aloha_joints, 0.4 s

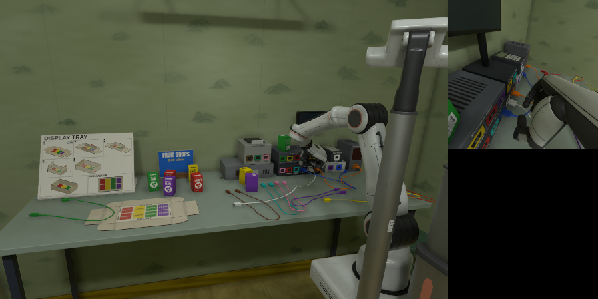R joints -5 20 94 -68 67 111, 731 -94 891, 42 -2 -91, -3 -100 1, 9, tips 25 45 154, 25 89 157, 9 61 105, -14 57 94, -30 55 85. Torso joints 344. Base. Camera -563 670 1391, 94 -21 -27, -21 -98 1
[-0.082, 0.354, 1.644, -1.192, 1.174, 1.945, 0.06, 0.025, 0.045, 0.154, 0.025, 0.089, 0.157, 0.009, 0.061, 0.105, -0.014, 0.057, 0.094, -0.030, 0.055, 0.085, 0.344, 0.000, 0.000, 0.000]

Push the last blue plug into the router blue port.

[-0.060, 0.356, 1.644, -1.184, 1.155, 1.947, 0.10, 0.024, 0.039, 0.155, 0.024, 0.094, 0.157, 0.009, 0.061, 0.106, -0.014, 0.057, 0.093, -0.031, 0.056, 0.084, 0.344, 0.000, 0.000, 0.000]
